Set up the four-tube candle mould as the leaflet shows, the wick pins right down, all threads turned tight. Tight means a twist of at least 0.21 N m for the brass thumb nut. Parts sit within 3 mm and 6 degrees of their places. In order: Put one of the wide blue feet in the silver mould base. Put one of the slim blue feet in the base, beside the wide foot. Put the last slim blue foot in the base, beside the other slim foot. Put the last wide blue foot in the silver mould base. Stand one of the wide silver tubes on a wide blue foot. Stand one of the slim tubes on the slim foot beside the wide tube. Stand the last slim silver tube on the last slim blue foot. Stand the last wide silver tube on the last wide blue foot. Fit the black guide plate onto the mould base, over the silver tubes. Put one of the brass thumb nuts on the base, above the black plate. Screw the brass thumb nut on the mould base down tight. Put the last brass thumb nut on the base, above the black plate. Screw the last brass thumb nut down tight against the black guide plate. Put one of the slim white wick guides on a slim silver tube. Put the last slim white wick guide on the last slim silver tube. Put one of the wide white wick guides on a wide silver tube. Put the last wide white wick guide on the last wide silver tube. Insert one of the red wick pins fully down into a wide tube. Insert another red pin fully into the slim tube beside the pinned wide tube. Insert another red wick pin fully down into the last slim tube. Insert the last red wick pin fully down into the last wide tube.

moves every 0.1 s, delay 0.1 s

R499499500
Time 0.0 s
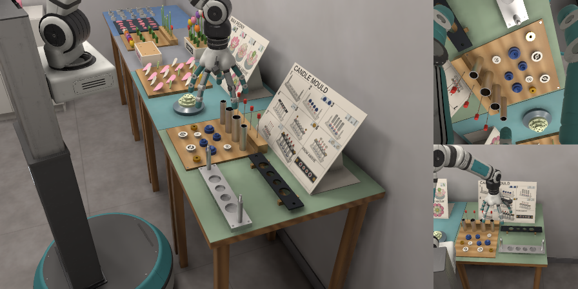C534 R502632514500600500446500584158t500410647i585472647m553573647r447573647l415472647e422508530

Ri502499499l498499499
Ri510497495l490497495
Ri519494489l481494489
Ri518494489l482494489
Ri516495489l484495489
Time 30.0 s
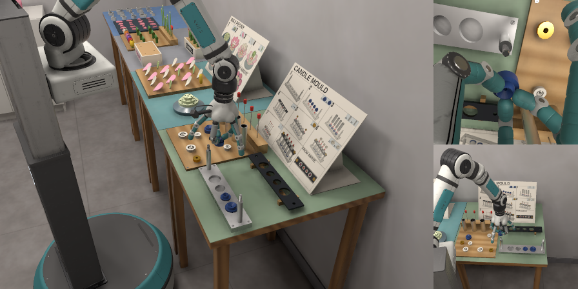C534 R503672505491600498540506591016t500484632i589471645m509513632r490513633l411471645e448528523

R501524455499497501500t500505496
R502525457499497501500
R501524463499498501500
R500523469
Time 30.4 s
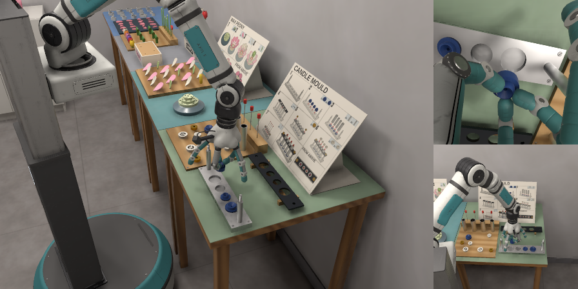C534 R504683486489599497536507593015t500484632i589471645m509513633r490513633l411471645e454538512

R500519479
R500513488
R499506495
hold
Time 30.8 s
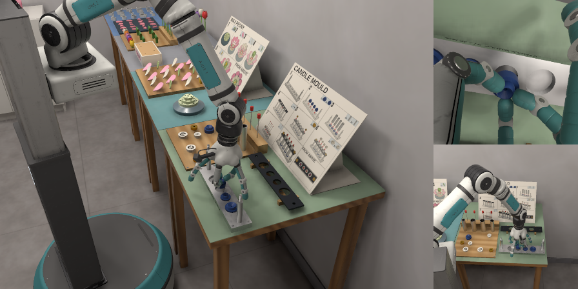C534 R504691478488599496536508593015t500484632i589471645m509513633r491513633l411471645e456546505

R499499501499500500500
hold
hold
hold
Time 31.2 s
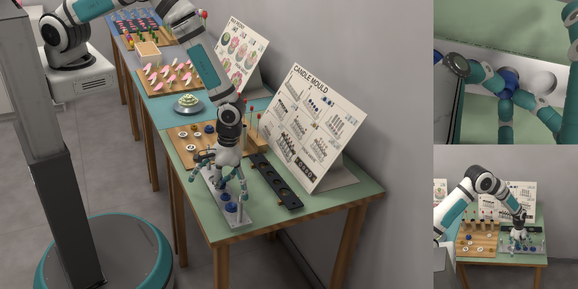C534 R504691478488599496536508593015t500484632i589471645m509513633r491513633l411471645e457547505

R498499500
hold
R498498501
hold
hold
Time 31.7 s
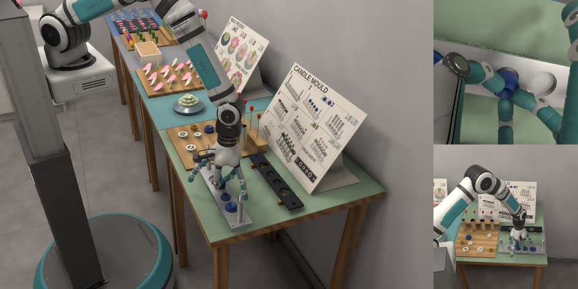C534 R504691478488599496536508593015t500484632i589471645m509513633r491513633l411471645e457546505

hold
R498502501
R497505501
R497504500
R498502500
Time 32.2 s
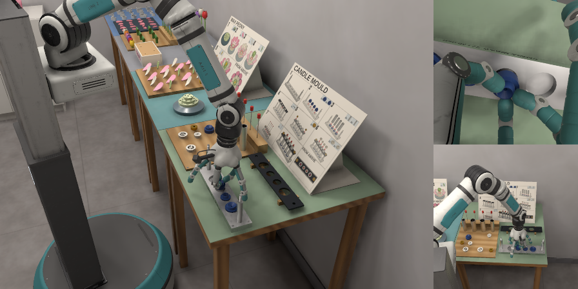C534 R503692478488599496536508593015t500484632i589471645m509513633r491513633l411471645e457547505

R500501501
R501500501
R500499501501500498500
R499499501502500496500
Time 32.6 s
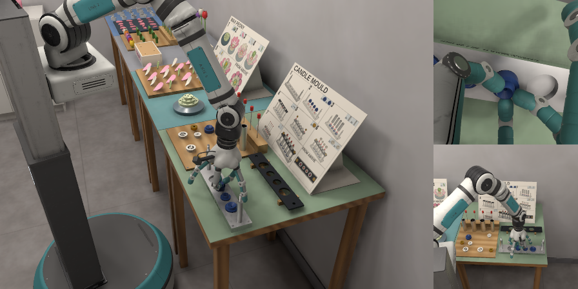C534 R504693478488599496536508593015t500484632i589471645m509513633r491513633l411471645e457548505

R498500500502500494500
R497501500502500494500
R497502500502500494500
R497503499502500495500
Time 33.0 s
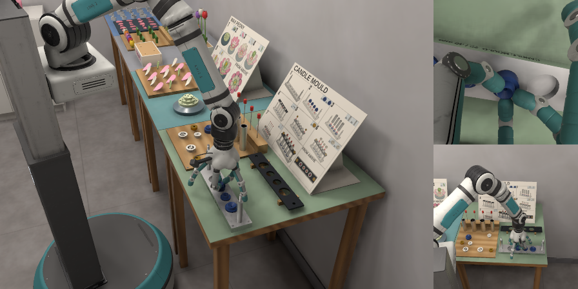C534 R504694478496600498536503593015t500484632i589471645m509513633r491513633l411471645e456546504

R497504500
R499504500
R499502501
hold
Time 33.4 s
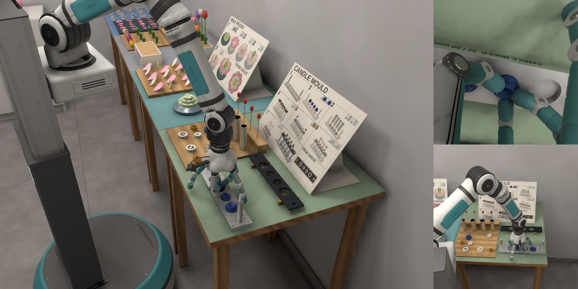C534 R503696478500600500536500593016t500484632i589471645m509513633r491513633l411471645e455547502

hold
hold
Rt500503499m498498499r501498499
Rt500500501m499500500r500499500
Rt500499500m500501500r500501500
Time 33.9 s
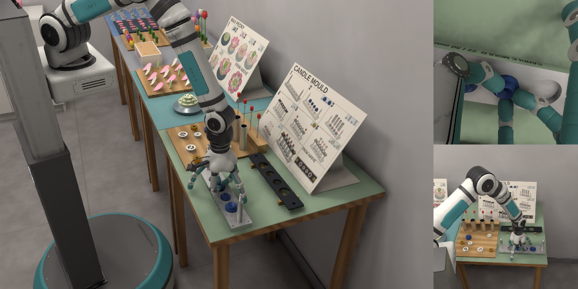C534 R503696478500600500536500593016t500484632i589471645m509513633r491513633l411471645e455547502

Rm501501500r499501500
Rt500498500m501501500
Rt500498500i502500499m502502500r499502500l498499499
Rt500494500i503499499m504505500r496505500l497499499
Rt500492500i513496493m505507500r494508500l488496493
Rt500494500i516495491r496506500l487496492
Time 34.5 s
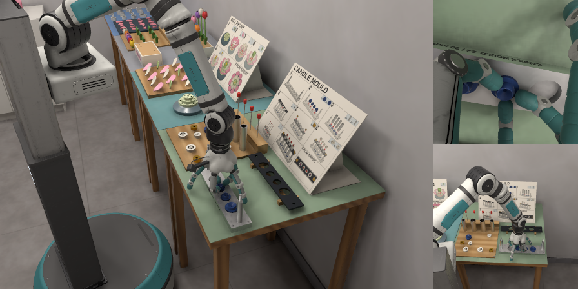C534 R503696478500600500536500593024t500480632i591470644m512516632r488516632l409470644e455547502

Ri515495490l484495489
Ri512496491r500501500l488496491
Ri508497493l491497493
R499494500l494498495
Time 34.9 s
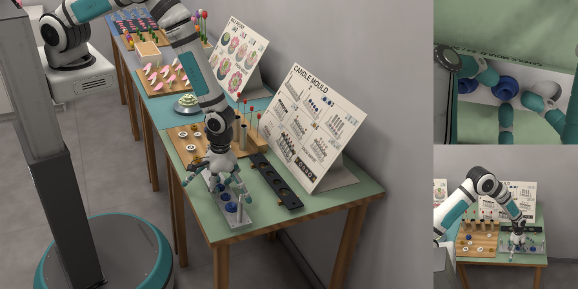C534 R503696478500600500536500593035t500475632i609465633m515520633r485521632l393465634e455547502

R499485501i502499498
R498475505500501500500i503499497
R497465513500504500500i503499497
R497460522500509500500l499500499
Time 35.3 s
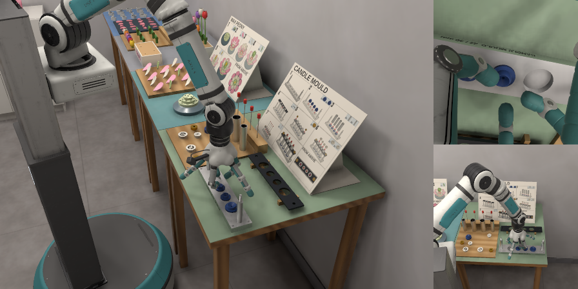C534 R503689479500600500537500593035t500475632i611464631m515521633r485521632l388464630e453542504

R496459530500515500500
R495461535500518500500
R494464539500519500500
R493468542500519500500
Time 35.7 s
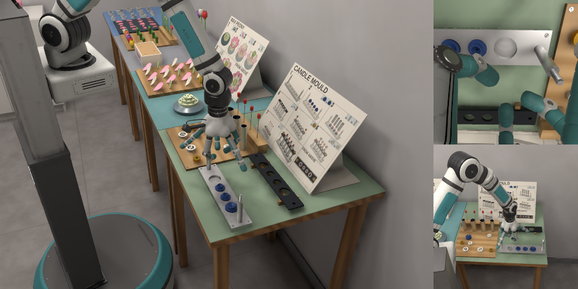C534 R502671493500600499557500582035t500475632i611464630m515521633r485521632l388464629e446528513

R493471544501519500500
R494474546501519500500
R494477548501519501500
R493481549501519501500
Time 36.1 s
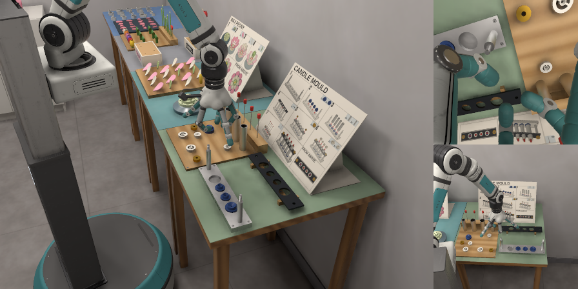C534 R499659513500600499578500562035t500475632i611464630m515521633r485521632l387464629e438518525

R493485550501519500500
R493490551500519500500
R493496552500519500500
R493504551501519500500
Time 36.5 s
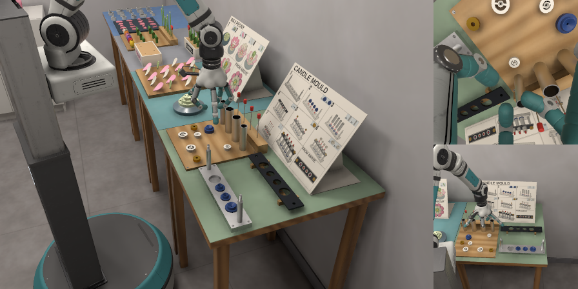C534 R497654535500600499593500537035t500475632i611464630m515521633r485521632l387464629e432513535

R493512549501519500500
R494522545501519500500
R495532539501519500500
R496540530501520500500
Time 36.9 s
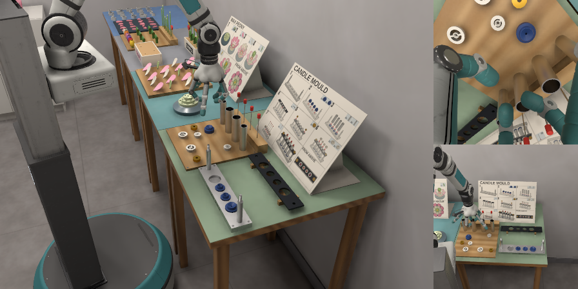C534 R495661556500600499600500509035t500475632i611464630m515521633r485521632l387464629e435515545

R497546522501519500500
R497547515501515499500
R497545509501508499500
R499537504
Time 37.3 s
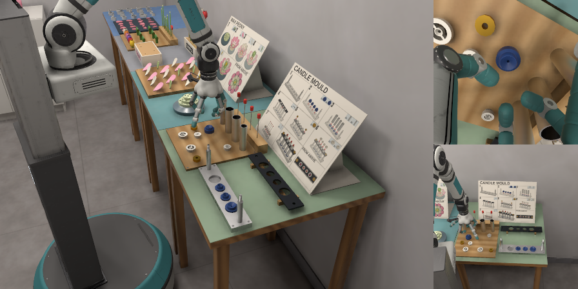C534 R493681565500600499599500485035t500475632i611464630m515521633r485521632l387464629e447526553

R499527501
R499515500
R499506499
R499500499500500500500
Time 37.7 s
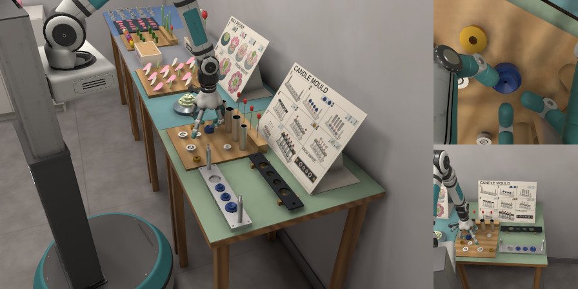C534 R493692566500600500599500484035t500475632i611464630m515521633r485521632l387464629e454535555

hold
hold
R500504500t500503500m498497500r502497500
R500509499t500504500m497496500r503496500
